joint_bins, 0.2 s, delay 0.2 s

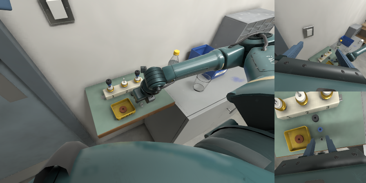R joints 80 59 -104 129 -130 70 79, 400 -214 60, 36 1 -93, 0 -100 0, 36. L joints 80 48 -36 128 -104 71 26, 435 90 476, 67 -67 -33, -73 -68 -10, 110. Torso joints 441. Base. Head -27 49. Camera 98 -36 516, 58 -30 -75, -46 -89 0

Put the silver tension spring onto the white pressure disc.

128 128 127 128 127 127 128 83 128 128 128 128 128 128 128 255 128 128 128 128 128 128
